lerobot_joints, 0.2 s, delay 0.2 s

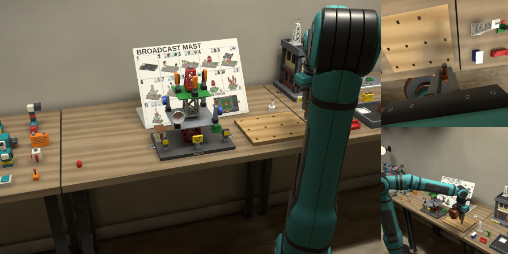R joints 25 -7 118 0 69 147, 516 -214 117, 0 0 -100, 14 -99 0, 15. Camera -605 434 707, 86 -18 -48, -21 -98 0
{"j1.pos": 25.1, "j2.pos": -7.2, "j3.pos": 118.1, "j4.pos": -0.1, "j5.pos": 68.6, "j6.pos": 146.6, "grip.pos": 14}

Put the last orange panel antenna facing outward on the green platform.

{"j1.pos": 17.0, "j2.pos": -9.8, "j3.pos": 112.2, "j4.pos": -0.2, "j5.pos": 77.3, "j6.pos": 120.4, "grip.pos": 6}
